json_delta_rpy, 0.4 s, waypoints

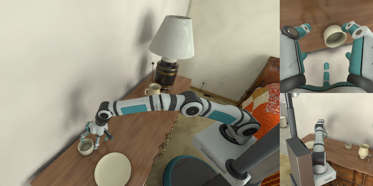R 474 719 106, 18 32 -93, 46 81 37, 123, tips 0 -69 147, 66 -21 147, 40 56 147, -40 56 147, -66 -21 147. Camera -20 740 803, 66 -43 -62, -50 -86 7

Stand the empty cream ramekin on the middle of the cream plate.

{"arm": {"position": {"x": -18.0, "y": 14.5, "z": -9.0}, "rotation": {"roll": 0.6, "pitch": -0.2, "yaw": 1.5}, "thumb": {"thumb_x": 0.0, "thumb_y": 0.2, "thumb_z": 0.0}, "index": {"index_x": -0.1, "index_y": 0.1, "index_z": 0.1}, "middle": {"middle_x": -0.1, "middle_y": 0.0, "middle_z": 0.1}, "ring": {"ring_x": 0.1, "ring_y": 0.0, "ring_z": 0.1}, "little": {"little_x": 0.1, "little_y": 0.1, "little_z": 0.1}}}
